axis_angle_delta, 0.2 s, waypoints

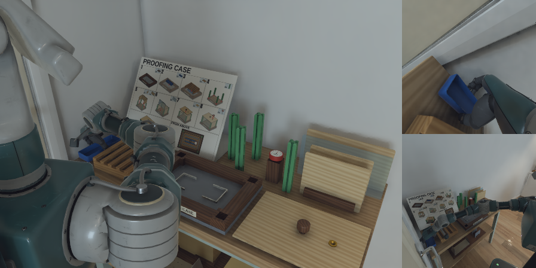R 698 241 22, 38 -14 -91, 45 89 5, 50, tips 15 14 124, 24 79 125, 6 79 125, -9 40 59, -21 40 53. Base. Camera -279 -318 662, 86 17 -49, 19 -98 -1

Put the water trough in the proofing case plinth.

position: -0.6 -1.4 5.0; rotation: 0.55 -0.83 0.08 0.1; gripper: 3.6; thumb: 0.2 3.0 -0.7; index: -0.1 -1.6 -0.2; middle: -0.1 -1.6 -0.4; ring: -0.1 0.1 -0.1; little: 0.0 0.1 -0.1
base: 0.0 0.0 0.0
